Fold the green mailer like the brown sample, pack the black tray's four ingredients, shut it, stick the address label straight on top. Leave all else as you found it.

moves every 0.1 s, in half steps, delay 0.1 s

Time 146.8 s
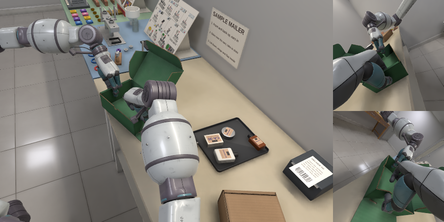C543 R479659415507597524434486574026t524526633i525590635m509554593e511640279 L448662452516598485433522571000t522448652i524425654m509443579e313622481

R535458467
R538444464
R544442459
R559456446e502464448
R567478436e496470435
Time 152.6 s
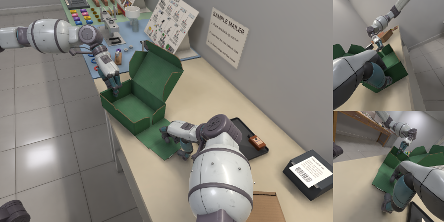C543 R514672385487598514431481570026t524526633i525590635m509554593e513619256 L448662452516598485433522571000t522448652i524425654m509443579e313622481

R500512503
R497510508
R494504511
R492496512495500497500t500500501
R491484514492502494500
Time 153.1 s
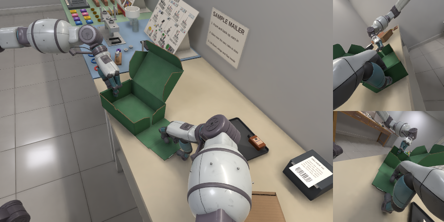C543 R513673386487598513431482570026t524526633i525590635m509554593e513619257 L448662452516598485433522571000t522448652i524425654m509443579e314622481

R491468514e506478510
R491458514503500503500e504482505
R492454515509498511500e500494497
R486458518516498518500
R482466521521500521500
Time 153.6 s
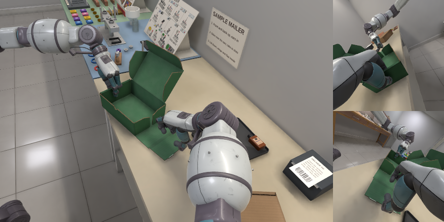C543 R509662390485598515431479569026t524526634i525590635m509554593e514615259 L448662452516598485433522571000t522448652i524425654m509443579e314622481

R480474526523500523500
R478484527520500520500
R478496527513500515500
R487518519504500505500
R499538508496500495500e502500509
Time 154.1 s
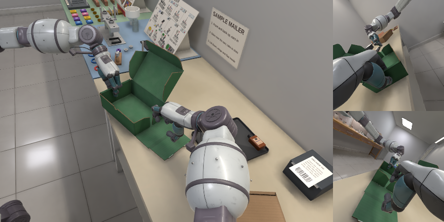C543 R503657397471591530436458565026t524526634i525590635m509554593e513622259 L448662452516598485433522571000t522448652i524425654m509443579e313622481

R503554503493500495500
R501554504
R498528507505500506500
R497492508513500512500
R494466508
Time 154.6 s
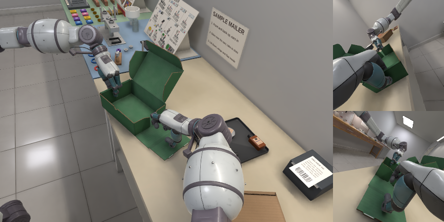C543 R502666398470590530436457564026t524526634i525590635m509554593e513624260 L448662452516598485433522571000t522448652i524425654m509443579e313622481

R489454512500500500500e505480503
R482450521489500491500e513462518
R475454530483500483500e516454534
R469460538479500479500e518452551
R465468542476502476500e518448564
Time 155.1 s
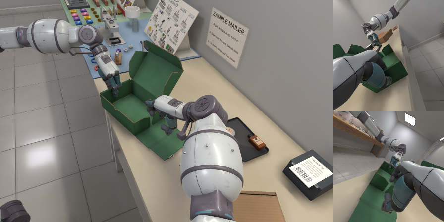C543 R497653402476594525434466567026t524526634i525590635m509554593e515619264 L448662452516598485433522571000t522448652i524425654m509443579e314622481

R459478544475500477500
R462486544476500479500
R469494538481500482500
R481498524488500486500
R506496498502500499500
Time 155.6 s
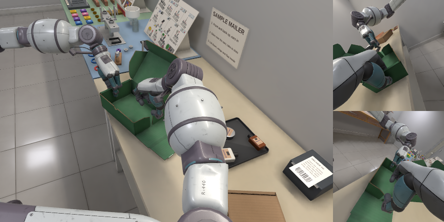C543 R488649412495600504430493571026t524526634i525590635m509554593e519607282 L448662452516598485433522571000t522448652i524425654m509443579e314622481

R530492474515500514500e496512450
R550494454523500523500
R559500446525500526500
R563508442522500526500
R563510442518500521500e482526428
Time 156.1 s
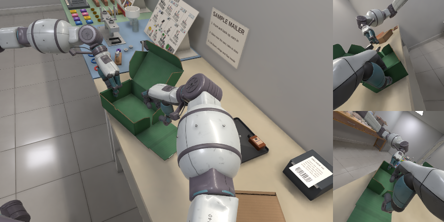C543 R497647402481596520432472568026t524526634i525590635m509554593e517612269 L448662452516598485433522571000t522448652i524425654m509443579e313622481

R554492450e489500451
R545472458499500498500
R547476456488500489500
R554494450482500486500
R556514448481500485500e497478481
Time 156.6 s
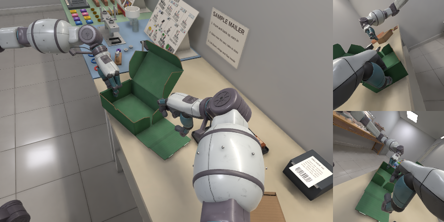C543 R512643387481596520433472568026t524526634i525590635m509554593e514611255 L448662452516598485433522571000t522448652i524425654m509443579e314622481

R550526456484500485500e498480486
R533530474489500491500
R519528486
R509520495
hold
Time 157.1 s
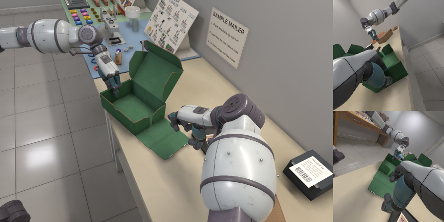C543 R520649379487598512431482570026t524526634i525590635m509554593e513609252 L448662452516598485433522571000t522448652i524425654m509443579e313622481

hold
hold
hold
R486530520
R471558536501500502500
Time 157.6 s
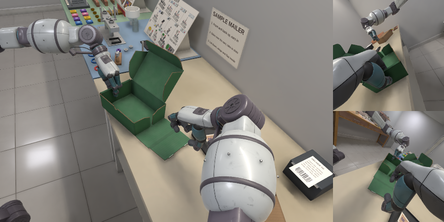C543 R520649379488598513431482570026t524526634i525590635m509554593e513609252 L448662452516598485433522571000t522448652i524425654m509443579e313622481

R478576530
R495580512501500502500e497526503
R501576504e497520500
R501562504e497516500
R498544504
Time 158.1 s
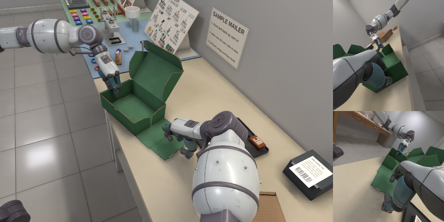C543 R516669384486598513431481570026t524526634i525590635m509554593e513616255 L448662452516598485433522571000t522448652i524425654m509443579e313622481

R501526504
R503516503
hold
R501508502
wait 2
R497504508
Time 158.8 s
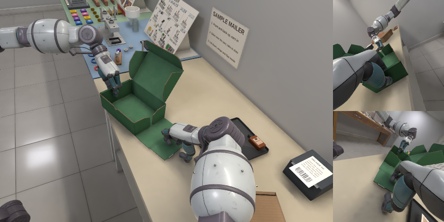C543 R515673384487598513431482570025t524526633i525590635m509554593e513618256 L448662452516598485433522571000t522448652i524425654m509443579e314622481

R491502514
R489502515
R492502512
R497498508
R501494504
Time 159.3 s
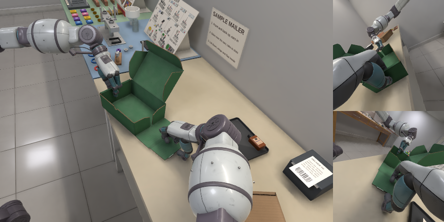C543 R513673386487598513431481570026t524526634i525590635m509554593e513618257 L448662452516598485433522571000t522448652i524425654m509443579e314622481

R504496502
R506502498
R507506496
R507506496
R504508499
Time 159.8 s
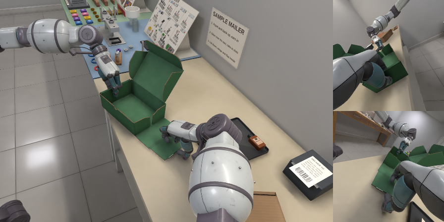C543 R514672386487598513431481570026t524526634i525590635m509554593e513618256 L448662452516598485433522571000t522448652i524425654m509443579e314622481

R501512504
R498510507
R495504510
R491496514496498495500
R491484514493500492500
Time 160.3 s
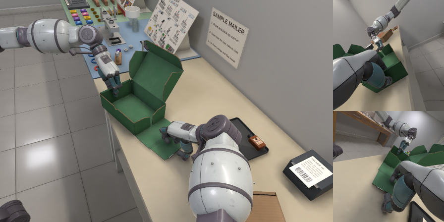C543 R513673386487598513431481570026t524526633i525590635m509554593e513618257 L448662452516598485433522571000t522448652i524425654m509443579e314622481

R491468514e506478510
R489456515503500503500t500501499e504482505
R486454518511498512500e501494502
R482458521516498518500t499503498
R480466526520500523500
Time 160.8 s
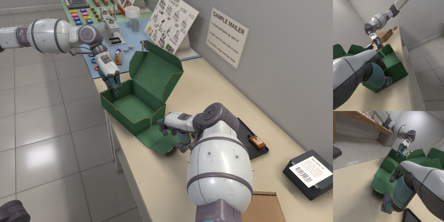C543 R511663389487598514431481570028t525524634i525590635m509554593e514615258 L448662452516598485433522571000t522448652i524425654m509443579e314622481

R475476530523500523500t499503498
R472488532520500520500t500503499
R472500532515500517500
R484524522504498507500
R496548511496500498500t500498503
